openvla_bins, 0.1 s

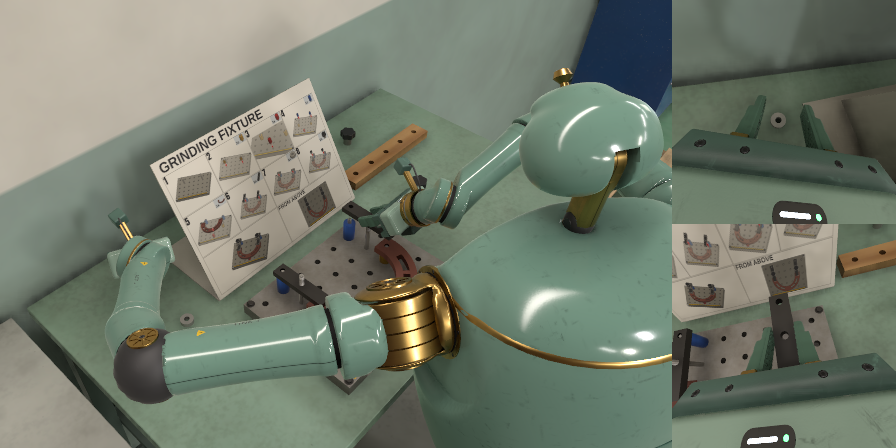R 70 -13 1227, -59 10 80, 66 -51 55, 27. L -392 58 1208, -34 -3 94, 91 -27 32, 48. Base. Camera 960, 3 -72 -70

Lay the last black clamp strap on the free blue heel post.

128 132 133 128 128 128 3 128 128 128 128 128 128 110 128 128 128
